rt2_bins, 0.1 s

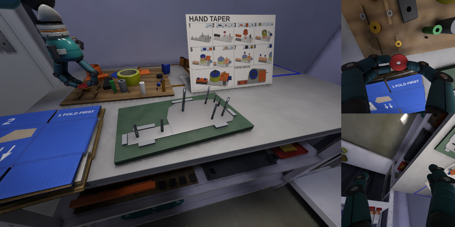R 344 -250 275, 32 -12 -94, 35 94 0, 126, tips 0 -75 146, 12 74 147, -12 74 147. L 371 490 67, 1 -1 -100, 40 -92 1, 30, tips 0 25 130, 12 -22 131, -12 -22 131. Base. Head 28 40. Camera 183 40 253, 68 36 -64, 47 -88 0

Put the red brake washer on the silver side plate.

0 128 128 128 128 128 128 0 128 128 128 128 128 128 128 128 128 132 108 132 128 129 125 224 128 128 128 128 128 128 128 128 128 128 128 128 128 128
